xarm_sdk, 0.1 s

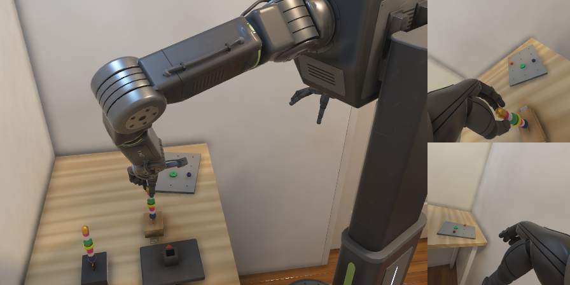R 279 -142 206, 19 47 -86, 91 25 34, 81, tips 13 -10 103, 18 89 104, 3 90 105, -11 90 102, -24 88 86. L 336 380 141, 0 0 -100, -96 27 0, 21, tips 12 -23 104, 19 -56 105, 5 -56 105, -8 -34 56, -18 -33 50. Base. Camera -451 785 882, 65 -51 -57, -62 -78 -1
right.set_servo_cartesian([279.5, -141.7, 206.0, 158.3, -22.4, 114.1])
right.set_gripper_position(850)
right.move_thumb(12.6, -10.4, 103.3)
right.move_index(17.7, 89.0, 104.3)
right.move_middle(3.3, 89.6, 105.3)
right.move_ring(-10.5, 89.9, 102.2)
right.move_little(-23.6, 87.9, 85.7)
left.set_servo_cartesian([336.0, 379.9, 140.8, 179.8, 0.0, -105.8])
left.set_gripper_position(221)
left.move_thumb(12.2, -22.8, 103.9)
left.move_index(19.5, -56.4, 104.9)
left.move_middle(5.5, -56.4, 104.8)
left.move_ring(-8.1, -33.6, 55.6)
left.move_little(-17.7, -32.6, 49.9)
base.move(0.0, 0.0, 0.0)

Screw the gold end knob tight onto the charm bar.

right.set_servo_cartesian([279.4, -141.6, 206.0, 158.4, -22.5, 114.1])
right.move_thumb(12.5, -10.3, 103.3)
left.set_servo_cartesian([335.9, 379.9, 140.1, 179.8, 0.0, -105.8])
left.set_gripper_position(141)
left.move_thumb(12.2, -26.8, 103.9)
left.move_index(20.4, -52.4, 104.9)
left.move_middle(5.5, -52.3, 104.8)
left.move_ring(-8.1, -33.7, 55.2)
left.move_little(-17.9, -33.0, 49.5)
base.move(-0.2, 0.0, 0.0)
